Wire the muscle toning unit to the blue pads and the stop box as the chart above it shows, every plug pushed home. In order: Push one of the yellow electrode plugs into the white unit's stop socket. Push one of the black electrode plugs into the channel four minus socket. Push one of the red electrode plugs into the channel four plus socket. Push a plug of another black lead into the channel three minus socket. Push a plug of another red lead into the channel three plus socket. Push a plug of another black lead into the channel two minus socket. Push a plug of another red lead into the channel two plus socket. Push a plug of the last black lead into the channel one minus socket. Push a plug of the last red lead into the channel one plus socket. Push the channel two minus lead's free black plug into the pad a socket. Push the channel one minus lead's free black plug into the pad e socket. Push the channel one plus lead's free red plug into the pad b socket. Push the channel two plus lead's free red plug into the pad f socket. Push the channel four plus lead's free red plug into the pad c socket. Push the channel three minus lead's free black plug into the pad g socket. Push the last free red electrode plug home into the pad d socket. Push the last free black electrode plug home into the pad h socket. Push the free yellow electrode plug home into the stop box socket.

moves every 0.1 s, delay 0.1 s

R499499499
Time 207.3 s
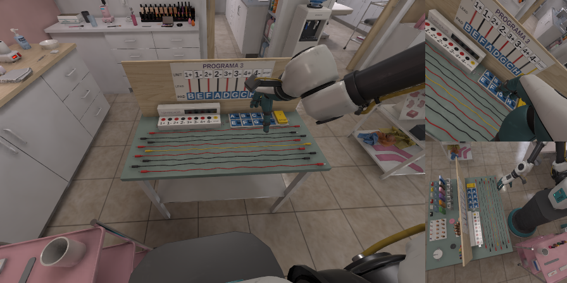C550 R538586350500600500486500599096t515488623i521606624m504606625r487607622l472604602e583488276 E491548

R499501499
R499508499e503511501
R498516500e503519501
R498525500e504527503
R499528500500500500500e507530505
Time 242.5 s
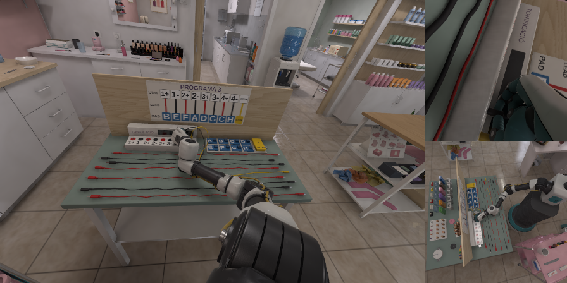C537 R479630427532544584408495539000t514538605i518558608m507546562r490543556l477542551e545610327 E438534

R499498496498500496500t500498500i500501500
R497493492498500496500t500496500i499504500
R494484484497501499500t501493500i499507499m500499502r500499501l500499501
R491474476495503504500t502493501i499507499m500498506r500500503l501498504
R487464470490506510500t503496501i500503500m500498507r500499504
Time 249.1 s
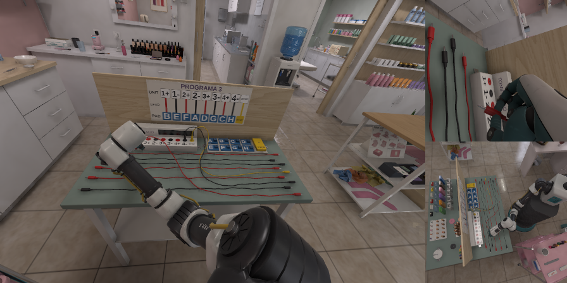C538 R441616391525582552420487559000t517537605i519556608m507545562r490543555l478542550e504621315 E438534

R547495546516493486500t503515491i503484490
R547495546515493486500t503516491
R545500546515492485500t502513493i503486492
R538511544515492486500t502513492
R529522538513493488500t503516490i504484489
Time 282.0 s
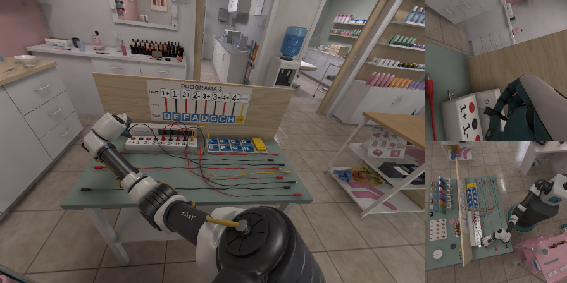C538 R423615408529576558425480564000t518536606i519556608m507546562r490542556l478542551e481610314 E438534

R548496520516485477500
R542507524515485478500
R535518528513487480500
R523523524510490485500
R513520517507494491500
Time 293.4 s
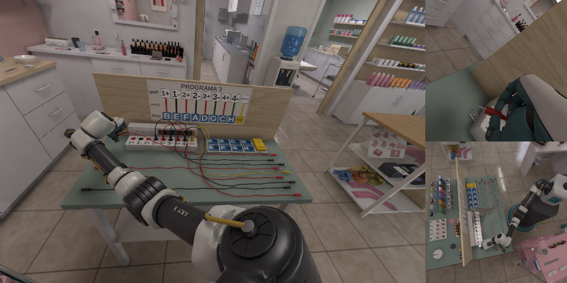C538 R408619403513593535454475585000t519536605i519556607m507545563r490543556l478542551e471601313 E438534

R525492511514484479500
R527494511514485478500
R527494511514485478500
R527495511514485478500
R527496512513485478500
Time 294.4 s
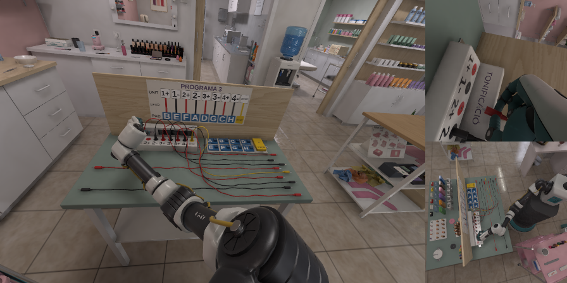C538 R433621421535547581409498541000t518536605i519557607m507545563r490543556l478542551e492614317 E438534

R503505504
Ri501487492
R500498498500500500500
hold
hold
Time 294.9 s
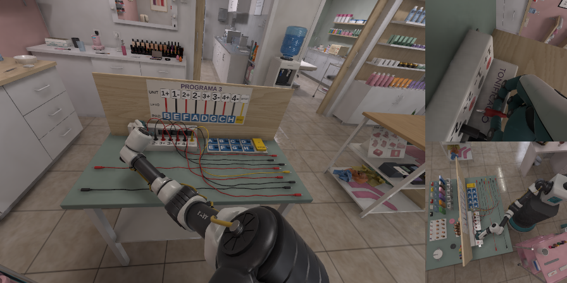C538 R434624423535544583408500539000t517536606i521556607m507545563r490543556l478542551e493614318 E438534

hold
Rt503512493i500488493
hold
hold
hold
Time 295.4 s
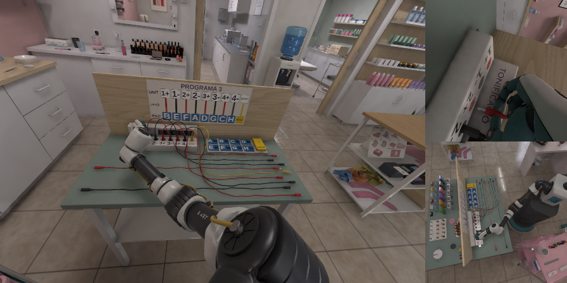C538 R434624423535544583408500539000t518536606i520556607m507545563r490543556l478542551e492614318 E438534

hold
hold
hold
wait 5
R500501502
R499504505
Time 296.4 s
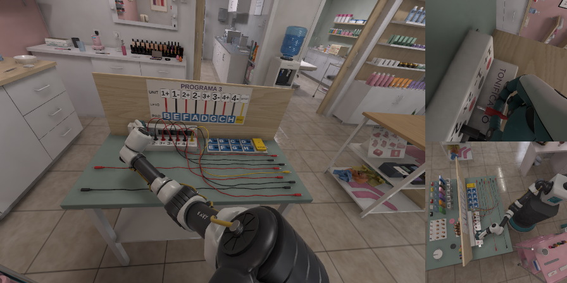C538 R434624424535544583408500539000t518536606i520556607m507545563r490543556l478542551e492614318 E438534

R499504504
R500503501t503513493
R501501498
R501501497
R501501497
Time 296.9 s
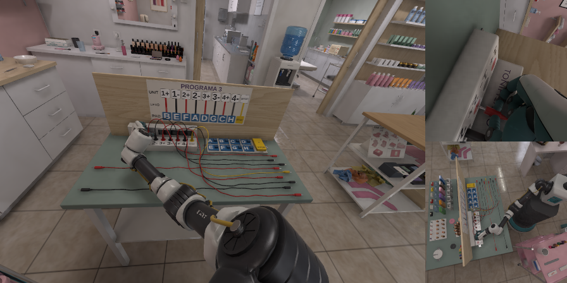C538 R434626425535544583408500539000t519536606i520556607m507545563r490543556l478542551e492614318 E438534

R500501496
R500500493
R500500491t502514492i501487492
Rt503517489i502484489
Rt503520487i503481486
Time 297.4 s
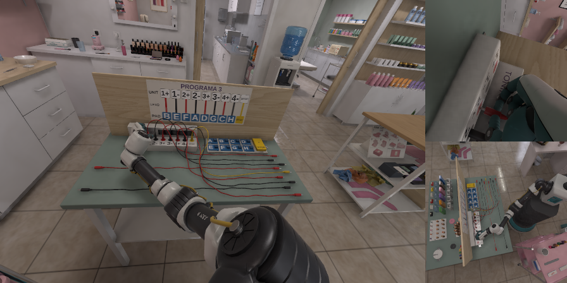C538 R434627423535544583408500539000t519536606i519556608m507545563r490543556l478542551e492615317 E438534

Rt503523485i504479484
Rt504525482i506477482
R500497498t504527479i506476479
hold
R500498498
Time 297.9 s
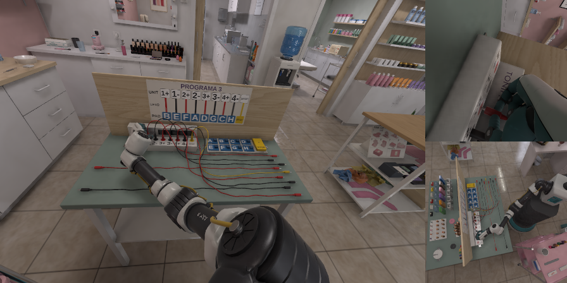C538 R434627423535544583408500539000t519536606i519556608m507545563r490543556l478542551e492615317 E438534

R500501498501500501500
R500504498
R500506498500500502500
R500506498500500502500
R501508498500500502500
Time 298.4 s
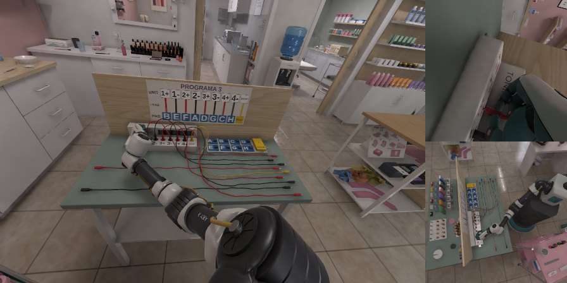C538 R433629423534544583408498539000t519537606i519557608m507545563r490543556l478542551e493616317 E438534

R501509498
R501510498500500501500
R501511498500500502500
R501513498
R501514499
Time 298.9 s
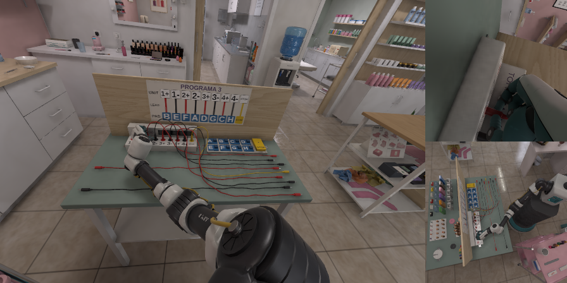C537 R433630423532543584408494538000t517537605i518557608m507545563r490543556l478542551e494617317 E438534

R501514499499501500500t505526480i507474478
hold
hold
hold
R501508499498500498500t505523485i506477482
R500503499498500496500t502510494i502489494
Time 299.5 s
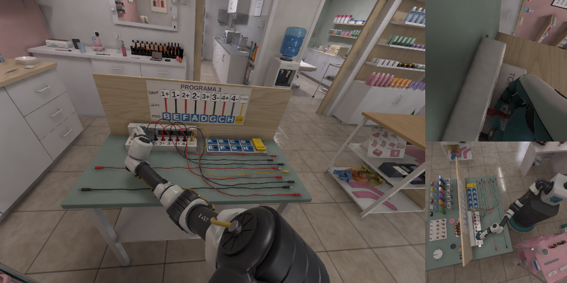C537 R433630423532544584408494538000t516537605i518557608m507545563r490543556l478542551e493617318 E438534

R498499495498500495500t500499500i500500501
R496493490498501496500t500497500i500503500
R493483482496502501500t500495501i499505500
R491470474494504506500t501493501i499507499m500499504r500498504l500499503
R489463468489508512500m500499506
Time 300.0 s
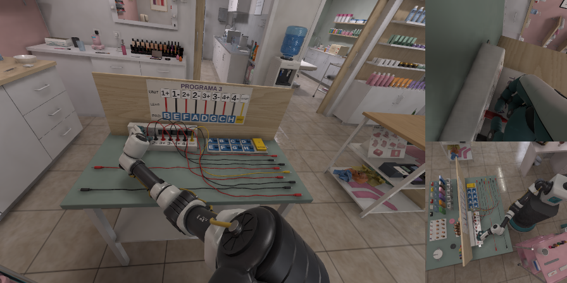C538 R432627417535547581408498540005t516533606i518561608m507545563r490543556l478542551e492617314 E438534

R486461465484511518500t502498500m500500506r500498507l501498506
R483474461480512521500t501500500m499500506r500500504l501499503
R482491458480513521500m499500505r500500504l500500503
R482504455480513521500m500500504l500500502
R482506455480513521500m500500502r500500502
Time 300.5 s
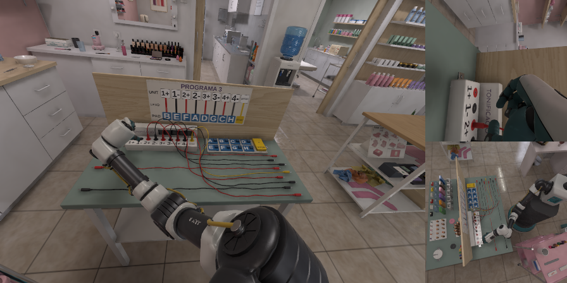C538 R423617398527578556421485559010t517529606i517565608m506544572r490541563l478540557e482615309 E438534

R483508455480513521500r500500502
R482508455480513521500m500500501l501500501
R482510455480513521500r500499501
R483510455480513521500
R483511455480513522500l500499501
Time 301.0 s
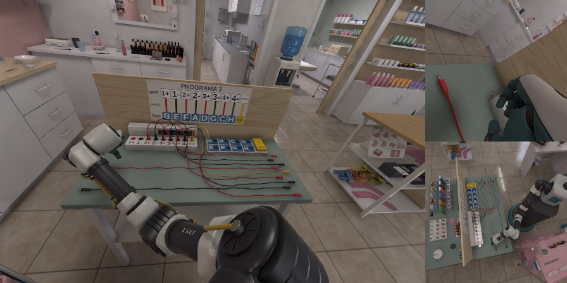C538 R413623374502598522443483581010t517529606i517565608m506544574r490541566l479540559e479619299 E438534

R483511455480513522500
R484513457480512521500
R485516460482511519500
R489517468486509515500
R492515477490506510500
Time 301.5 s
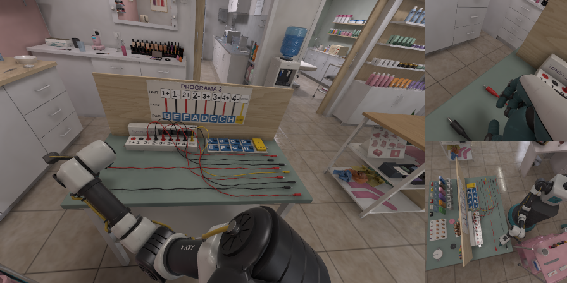C538 R403630352468594492466496594010t517529606i517565608m506544574r490540566l478539560e482625287 E438534

R496508489495503505500
hold
R501499499
hold
hold
R496505498
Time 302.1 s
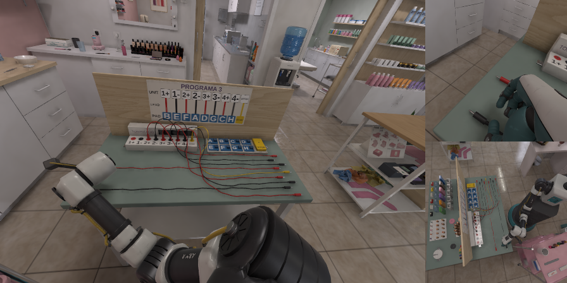C538 R401634348461591488470500596010t517529606i517565608m506544574r490540566l478539560e483627285 E438534

R492512496
R490517495
R491517495
R495515496
R498511498
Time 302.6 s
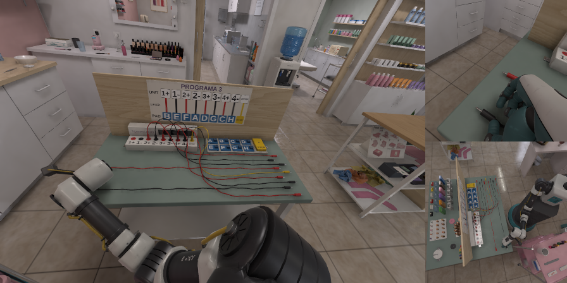C538 R397641347462592488470500595010t517529606i517565608m506544574r490540566l478539560e482627282 E438534

R500508499
R500507499
R501504499
hold
Ri500499500
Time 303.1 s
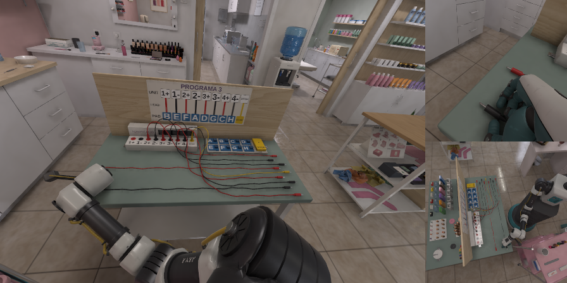C538 R397645347461591488470500595010t518529606i517565607m506544574r490540566l478539560e483628282 E438534

R500502499
hold
Rt500505501i501495501
hold
Ri501495500
Ri500495500
Ri500495500
